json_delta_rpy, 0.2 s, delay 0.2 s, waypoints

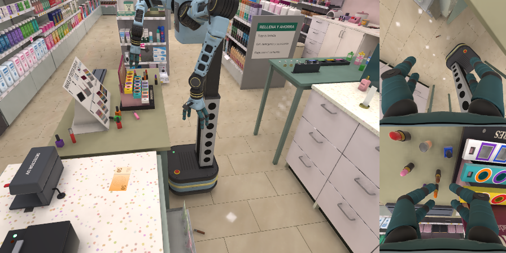R 397 -149 1056, 22 3 -98, -10 99 1, 24, tips 19 -21 131, 19 19 130, -19 24 131, -19 -24 131. L 84 477 986, 0 0 -100, 64 -77 0, 100, tips 18 58 131, 19 -58 131, -19 -57 131, -19 58 131. Base. Camera 286 1383 1610, -15 -80 -58, -99 17 3

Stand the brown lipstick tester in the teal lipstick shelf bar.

{"right": {"position": {"x": 1.2, "y": -16.4, "z": -58.0}, "rotation": {"roll": -0.4, "pitch": -2.2, "yaw": 1.8}, "grip": 0.23, "thumb": {"thumb_x": -0.1, "thumb_y": -1.1, "thumb_z": 0.8}, "index": {"index_x": 0.0, "index_y": 2.3, "index_z": 0.9}, "middle": {"middle_x": 0.0, "middle_y": -2.3, "middle_z": 0.5}, "ring": {"ring_x": 0.0, "ring_y": 2.2, "ring_z": 0.5}}, "left": {"position": {"x": 0.4, "y": 0.4, "z": 0.0}, "rotation": {"roll": 0.1, "pitch": 0.0, "yaw": 0.5}, "thumb": {"thumb_x": 0.1, "thumb_y": 0.2, "thumb_z": 0.0}, "index": {"index_x": 0.0, "index_y": -0.3, "index_z": -0.1}, "middle": {"middle_x": 0.0, "middle_y": -0.3, "middle_z": -0.1}, "ring": {"ring_x": 0.0, "ring_y": -0.1, "ring_z": -0.3}}, "base": {"forward": -0.1, "left": 0.2, "turn_left": 0.0}}
